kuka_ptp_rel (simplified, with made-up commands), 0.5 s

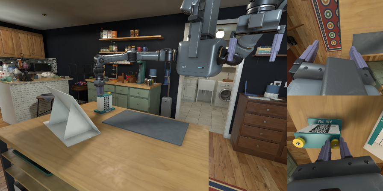R joints 89 53 -105 42 -79 11 147, 532 -600 172, 0 0 -100, 92 39 0, 27. L joints 141 32 -143 76 -83 45 117, 542 374 470, 0 0 -100, 0 -100 0, 94. Torso joints 777. Base. Camera 1086 425 432, -72 -66 -23, -68 73 5

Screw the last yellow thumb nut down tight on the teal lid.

R: PTP_REL {A1 3.39, A2 -0.60, A3 -8.46, A4 1.71, A5 2.93, A6 4.80, A7 -25.81}
R: GRIP(42.5)
L: PTP_REL {A1 0.02, A2 -0.03, A3 -0.03, A4 -0.05, A5 -0.03, A6 0.04, A7 -0.06}
